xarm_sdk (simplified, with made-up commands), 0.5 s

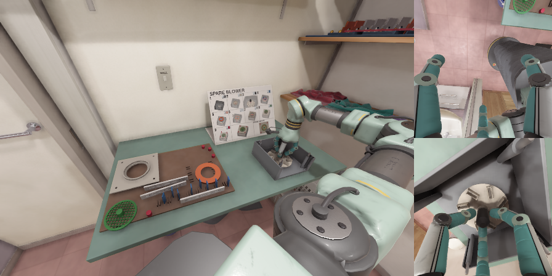R 222 -678 67, -1 -1 -100, 15 -99 0, 30, tips 0 -23 146, 20 12 147, -20 11 147. L 319 265 347, 0 0 -100, 22 -98 0, 142, tips 0 82 147, 71 -41 147, -71 -41 147. Base. Head -42 36. Camera 88 -60 529, 60 -54 -59, -67 -74 0
right.set_servo_cartesian([222.4, -677.8, 66.8, 179.7, 0.4, 8.4])
right.set_gripper_position(179)
right.move_thumb(0.0, -23.1, 146.2)
right.move_index(19.6, 11.5, 146.9)
right.move_middle(-20.2, 11.1, 146.9)
left.set_servo_cartesian([318.7, 264.7, 346.8, -179.8, 0.1, 12.5])
left.set_gripper_position(850)
left.move_thumb(0.0, 82.0, 146.6)
left.move_index(71.1, -41.0, 146.5)
left.move_middle(-71.1, -41.0, 146.5)
base.move(0.0, 0.0, 0.0)
head.move(-41.9, 36.0)

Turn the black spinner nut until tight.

right.set_servo_cartesian([222.8, -677.0, 66.8, 179.8, 0.4, 12.9])
right.set_gripper_position(123)
right.move_thumb(0.0, -19.1, 147.2)
right.move_index(14.6, 8.5, 146.9)
right.move_middle(-15.2, 9.1, 146.9)
left.set_servo_cartesian([318.9, 264.7, 346.8, -179.9, 0.2, 12.5])
base.move(0.0, 0.2, 0.0)
